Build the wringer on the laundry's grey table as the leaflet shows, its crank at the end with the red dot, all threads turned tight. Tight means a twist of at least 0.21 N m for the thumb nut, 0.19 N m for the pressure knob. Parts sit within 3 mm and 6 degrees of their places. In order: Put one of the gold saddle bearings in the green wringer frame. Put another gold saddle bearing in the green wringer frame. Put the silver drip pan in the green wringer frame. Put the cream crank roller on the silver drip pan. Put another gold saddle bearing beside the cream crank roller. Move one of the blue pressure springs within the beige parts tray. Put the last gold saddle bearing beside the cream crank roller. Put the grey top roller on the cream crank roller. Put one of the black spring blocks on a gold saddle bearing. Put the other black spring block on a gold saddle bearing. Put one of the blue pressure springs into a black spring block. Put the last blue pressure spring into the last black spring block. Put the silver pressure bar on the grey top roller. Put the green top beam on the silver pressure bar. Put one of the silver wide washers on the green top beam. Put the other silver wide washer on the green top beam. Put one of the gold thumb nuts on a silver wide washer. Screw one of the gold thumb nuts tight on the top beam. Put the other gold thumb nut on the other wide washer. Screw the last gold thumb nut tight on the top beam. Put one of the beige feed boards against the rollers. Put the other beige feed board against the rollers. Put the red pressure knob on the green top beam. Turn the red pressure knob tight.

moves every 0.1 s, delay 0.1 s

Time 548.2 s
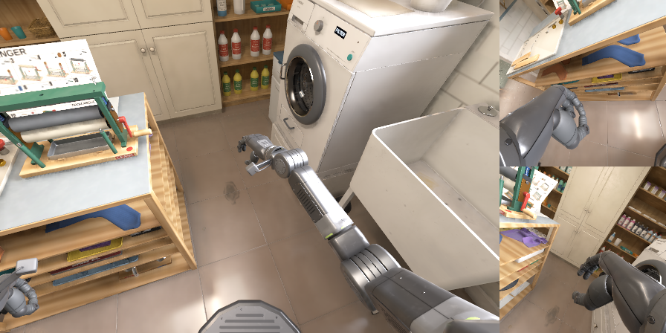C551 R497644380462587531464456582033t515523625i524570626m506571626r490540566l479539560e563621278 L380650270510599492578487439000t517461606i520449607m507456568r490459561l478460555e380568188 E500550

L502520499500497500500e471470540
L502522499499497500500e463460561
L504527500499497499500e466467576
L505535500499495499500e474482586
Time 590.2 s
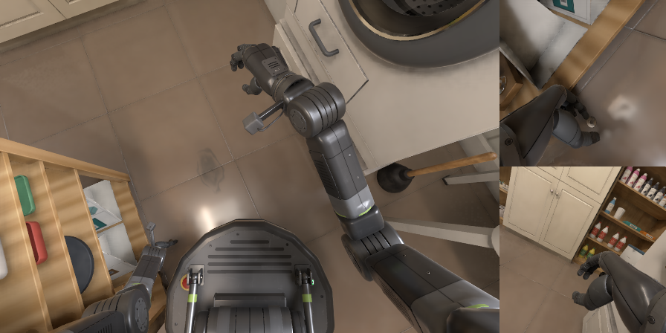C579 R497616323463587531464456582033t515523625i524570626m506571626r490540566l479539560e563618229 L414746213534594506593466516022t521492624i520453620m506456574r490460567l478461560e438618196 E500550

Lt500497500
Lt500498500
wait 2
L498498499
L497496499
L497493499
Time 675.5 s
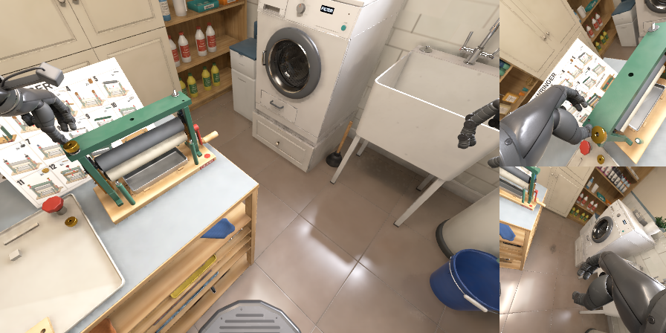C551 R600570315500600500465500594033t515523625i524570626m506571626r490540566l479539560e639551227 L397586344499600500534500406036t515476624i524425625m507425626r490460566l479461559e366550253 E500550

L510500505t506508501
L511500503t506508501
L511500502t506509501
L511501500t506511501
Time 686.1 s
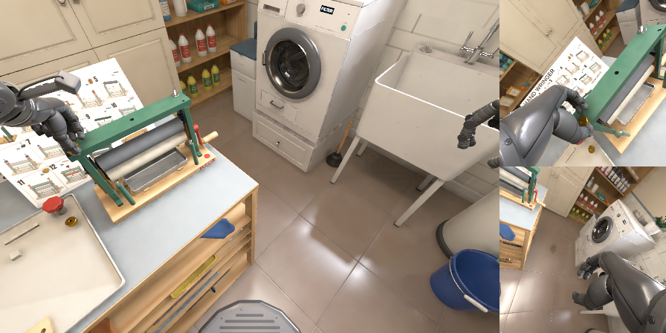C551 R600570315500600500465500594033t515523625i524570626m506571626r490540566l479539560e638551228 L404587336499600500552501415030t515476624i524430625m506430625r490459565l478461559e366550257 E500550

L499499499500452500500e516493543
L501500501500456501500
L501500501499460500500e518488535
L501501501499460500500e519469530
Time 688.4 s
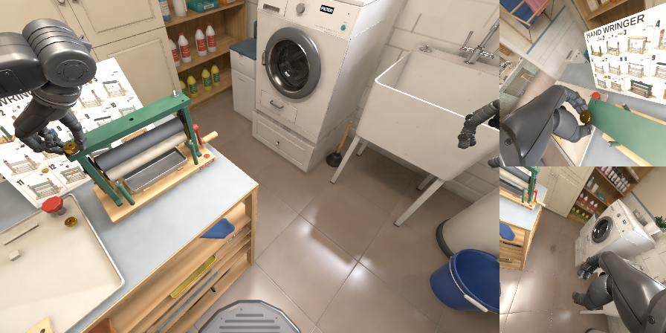C551 R600570315500600500465500594033t515523625i524570626m506571626r490540566l479539560e638551227 L403587335499600500599501513023t515472624i524434626m506433625r490460566l478461560e379533279 E500550

Lt500501500m500504500
L500500500i500499499m500502500
Lt501489497i499507498m500504498r500500499l501500499
Lt502478493i498512497m499509496r500500497l501500497
Lt502478493i498513497
L500499500500509500500r500500497l501500497e498493494
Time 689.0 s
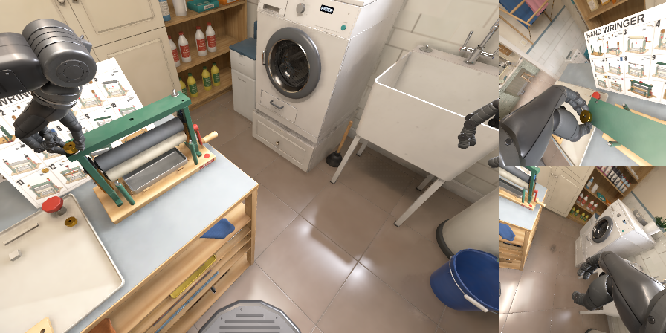C551 R600570315500600500465500594033t515523625i524570626m506571626r490540566l479539560e638551227 L404587335499600500599501513018t514470624i524435625m506437625r490460564l479461558e379534279 E500550

L499499500500529500500m500509496r500500497l501500497e490494481
L499499500500546499500t503479493i499513496r500500497
L500500500499554499500r500500497l500500498
L500500500499555500500t502478492r500500497l500500498
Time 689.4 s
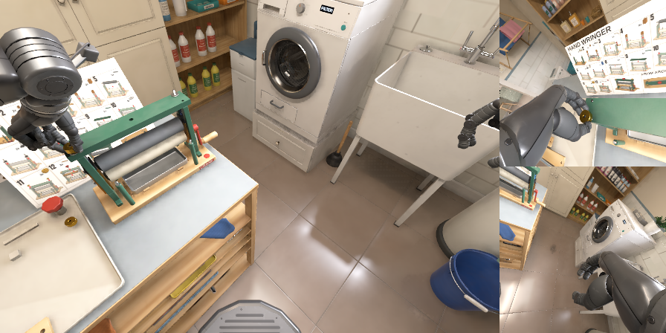C551 R600570315500600500465500594033t515523625i524570626m506571626r490540566l479539560e638551228 L403587335499600500596501473018t515470624i524435626m506437624r491460561l480461555e375533273 E500550

L500500501500556500500t502476491i497515495m500510496l500500498
L501499501500546500500t501474490i497516495m499511496r500499497l500499498
L501499501500527500500t501472489i497517494m499511495
Li498518494l500499499
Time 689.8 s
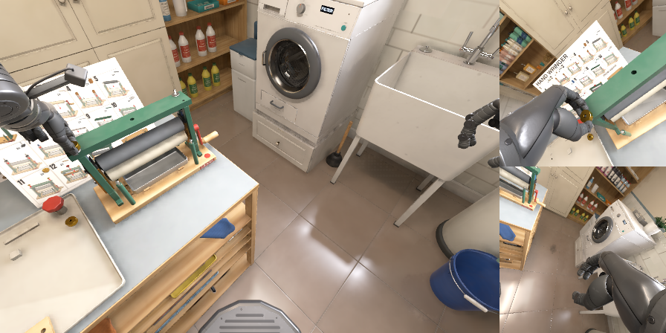C551 R600569315500600500465500594033t515523625i524570626m506571626r490540566l479539560e639551228 L403587335499600500559500419018t518469624i523435626m506439624r491460558l479460552e367541256 E500550

Lt499473489m500509496r499499499l500499499
L502499501500500500500
L502499501500503500500
L502500501500519500500t498473489r500498499l500499499
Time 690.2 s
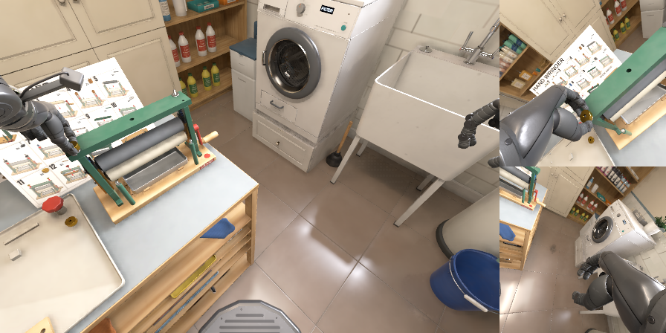C551 R600569315500600500465500594033t515523625i524570626m506571626r490540566l479539560e638551228 L403587335499600500556501417017t518469624i523435626m505439624r490459557l478459551e366542254 E500550

L502500501499538500500
L502499501499537500500
L501499501500522500500t496474490
hold
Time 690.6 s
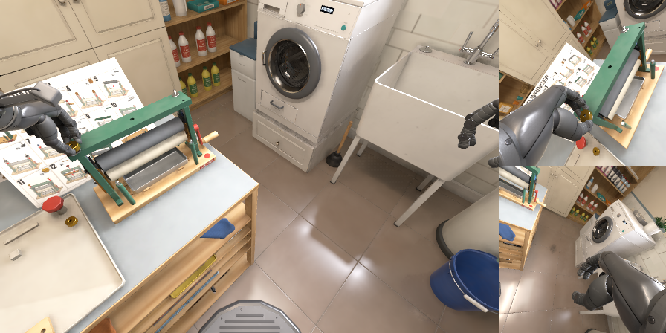C551 R600569315500600500465500594033t515523625i524570626m506571626r490540566l479539560e639551228 L403587335498600500518501402016t520469624i524435626m505439624r490457556l478458551e364547246 E500550

Lt493474489
hold
L503499501499505499500
L503499501499519499500t492474489
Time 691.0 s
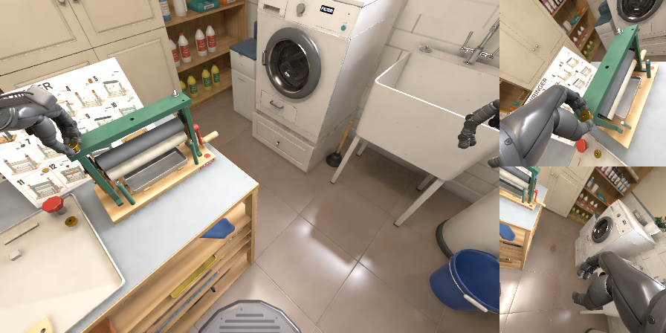C551 R600569315500600500465500594033t515523625i524570626m506571626r490540566l479539560e639551228 L403587335499600501517501401016t520469624i524435626m505439624r490457556l478458551e364548245 E500550

L502499501499528500500
L502499501500522500500t491474489
hold
hold
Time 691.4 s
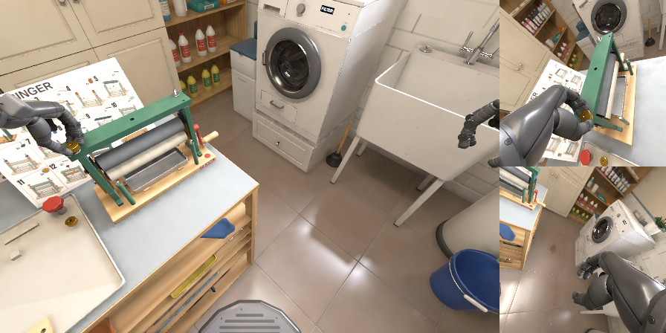C551 R600569315500600500465500594033t515523625i524570626m506571626r490540566l479539560e639551228 L403587335499600501490501400016t519468624i524435626m504439624r490457556l478458551e364549242 E500550

Lt489474489m502508496
hold
L503499501499512500500
L503499500499527500500
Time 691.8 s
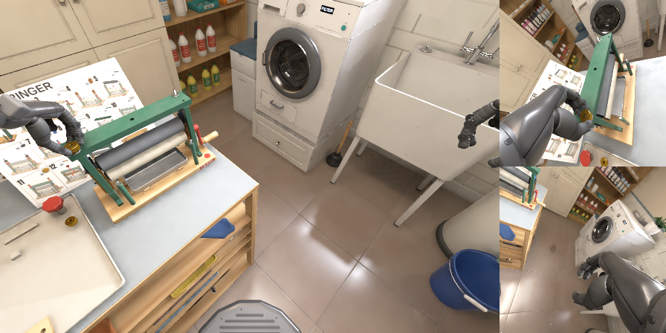C551 R600569315500600500465500594033t515523625i524570626m506571626r490540566l479539560e639551228 L403587335499600501489501401017t518469624i524435626m505439624r490457556l478458551e364549242 E500550

L503499500499527500500
L504499500499516500500t489474489i497519493m501508497
L505499500499506500500
hold
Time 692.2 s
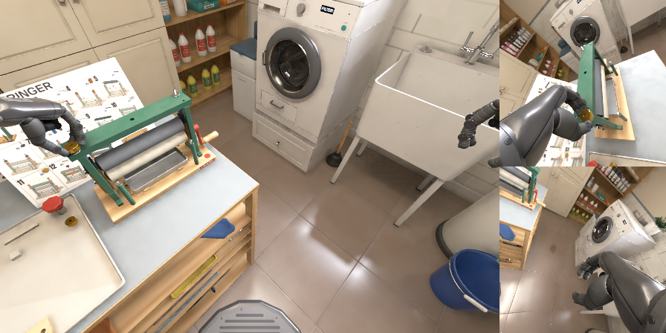C551 R600569315500600500465500594033t515523625i524570626m506571626r490540566l479539560e639551227 L403587335499600501464500407017t518469624i524434626m505440624r490457556l478458551e364550242 E500550

hold
Lt503486495i498514496m500504498
Lt507507504i500501500m500498501
Lt506515506i500496501m500496501
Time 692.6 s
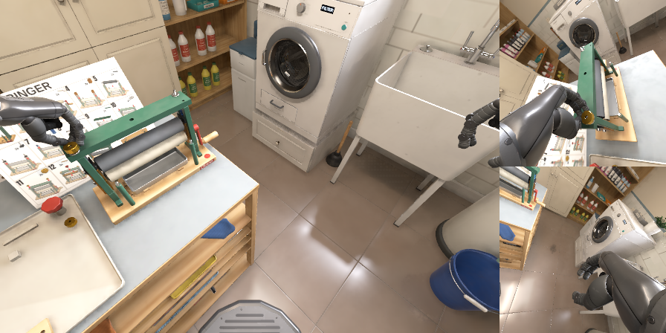C551 R600570315500600500465500594033t515523625i524570626m506571626r490540566l479539560e639551227 L403587335499600501462501407000t501453617i524438625m506444623r490457556l478458551e364549241 E500550

Li500495501m500495501
Lt507513504i500495500m500496500
Lt508507502i500496500m500498500
Lt509509502i500493500m500493500r500501502l500501501
